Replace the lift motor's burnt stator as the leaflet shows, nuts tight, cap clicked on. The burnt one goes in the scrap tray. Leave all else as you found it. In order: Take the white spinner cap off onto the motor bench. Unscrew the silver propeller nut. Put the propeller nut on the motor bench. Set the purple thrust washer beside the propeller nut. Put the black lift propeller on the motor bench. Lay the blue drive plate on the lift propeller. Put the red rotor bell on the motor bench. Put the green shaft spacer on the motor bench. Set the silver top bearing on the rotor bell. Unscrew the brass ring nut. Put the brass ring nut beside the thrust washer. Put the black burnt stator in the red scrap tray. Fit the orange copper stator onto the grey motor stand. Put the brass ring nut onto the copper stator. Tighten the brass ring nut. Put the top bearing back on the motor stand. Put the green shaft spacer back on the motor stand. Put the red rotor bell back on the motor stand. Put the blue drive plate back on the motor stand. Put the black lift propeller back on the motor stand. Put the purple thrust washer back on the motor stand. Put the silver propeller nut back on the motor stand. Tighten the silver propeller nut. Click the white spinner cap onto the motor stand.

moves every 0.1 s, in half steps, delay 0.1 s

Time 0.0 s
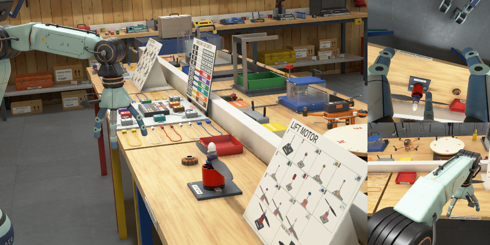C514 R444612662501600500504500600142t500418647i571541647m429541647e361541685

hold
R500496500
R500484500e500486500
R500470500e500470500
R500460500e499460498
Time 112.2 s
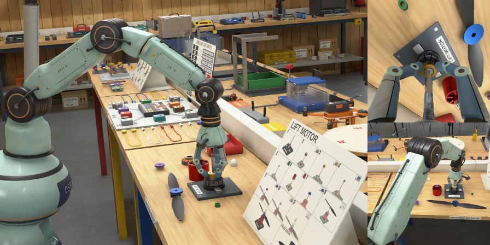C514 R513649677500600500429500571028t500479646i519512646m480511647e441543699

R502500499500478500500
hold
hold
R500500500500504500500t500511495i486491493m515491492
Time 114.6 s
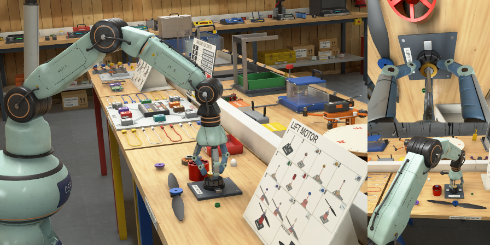C514 R513649677500600500584500446041t500472647i525514647m475515647e441543699

R500500500500608500500
R500500500500608500500
R500500500498608501500
R502500499498610501500
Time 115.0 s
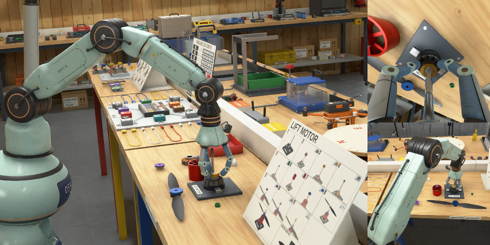C514 R513649677500600500517500402041t500472647i525514647m475515647e441543699

R502500499499608498500
R500500500499608498500
R500500500500608500500
R500500500500608500500
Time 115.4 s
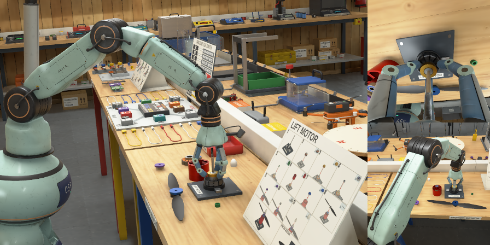C514 R513649677500600500439500421041t500472647i525514647m475515647e441543699

R500500500498608501500
R500500500498608501500
R500500500500600500500
R499500498500564500500
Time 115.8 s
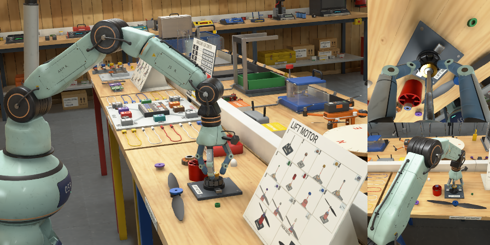C514 R513649677500600500401500490041t500472647i525514647m475515647e441543699

R499500498500524500500
hold
hold
R501500502500496500500t500505500i495498500m505497500
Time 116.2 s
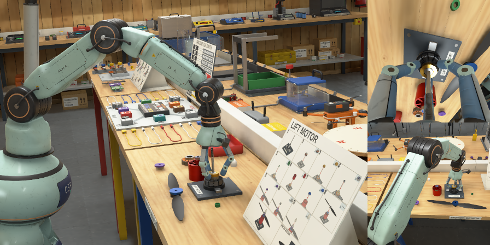C514 R513649677500600500400500509041t500472647i525514647m475515647e441543699

R501500502500494500500
R502500499500494500500t500505500i495497500m505497500
R502500499500494500500t500505500i495497500m501499500
R500500500500494500500t500505500i499499500m501499499
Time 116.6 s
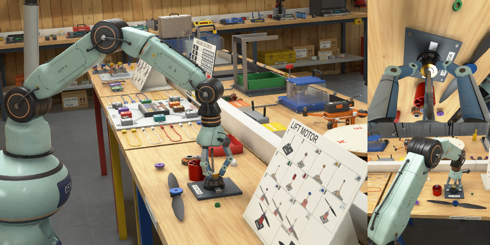C514 R513649677500600500400500506033t500477647i521512647m478513648e441544699

R500500500500488500500t500501500i498499499m503498499
R500500500500452500500t500505497i492495496m510494496
R500500500500412500500t500510495i485491493m517491493
R500500500500392500500t500514494i483488491m520490491
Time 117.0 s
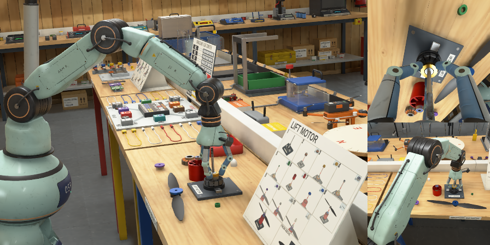C514 R513649677500600500402500479030t500478647i519513647m479512647e441543699

R500500500500392500500t500513494m519491491
R500500500500390500500
R500500500502392499500
R500498500503392501500i485488491
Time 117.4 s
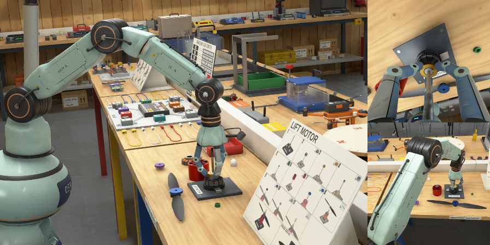C514 R513649677500600499450500414029t500478646i518512647m480511647e441543699

R500498500500392500500
R500500500500390500500
R500498500500390500500
R500498500501392502500
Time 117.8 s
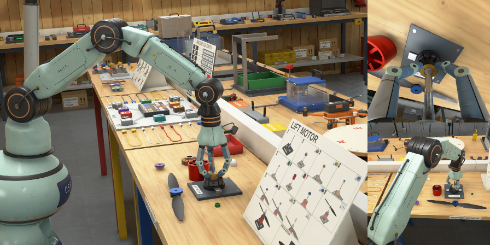C514 R513649677500600499529499404028t500478646i519512646m480511647e441543699

R498500501503392501500
R498500501502392499500
R498498501500390500500
R500498500501390502500
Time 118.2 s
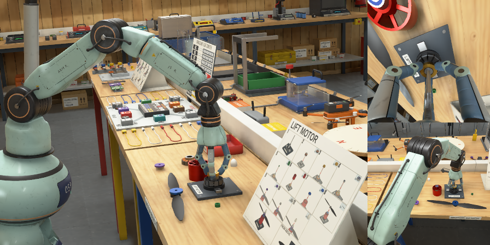C514 R513649677500600500590499457028t500478646i519511646m480511647e440543699

R499500498501390502500i485488492m517491492
R499498498500390500500
R499498498500392500500
R499500498501392502500
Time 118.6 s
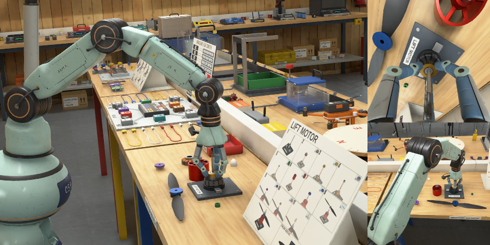C514 R513649677500600499593500537029t500478646i519511647m481512647e440543699

R499500498501390502500
R499498498502392499500
R499498498502390499500
R499500498500390500500
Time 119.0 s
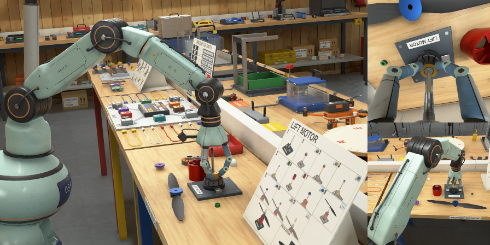C514 R513649677500600500545500589029t500478646i520511647m481512647e440543699

R499500498498390501500
R501498497500390500500
R501498497500390500500
R501498497500392500500
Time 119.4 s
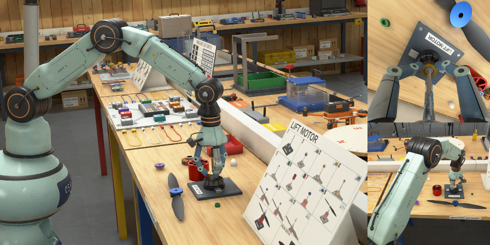C514 R513649677500600500454500589029t500478646i520511647m481512647e441543699

R501498497500400500500i485487491m516489492
R501500497500436500500
hold
hold
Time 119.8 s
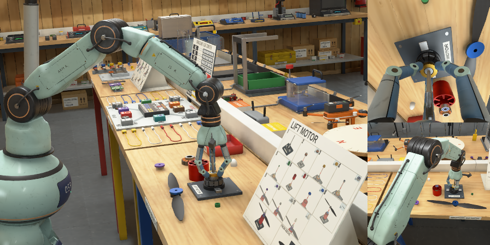C514 R513649677500600500413500549028t500478646i519511646m480512647e441543699

hold
R501498497500504500500t500507497i492493496m508495496
R501498497500506500500t500499500i499500500m501500500
R501500497499508498500t500498500i502501500m498501500
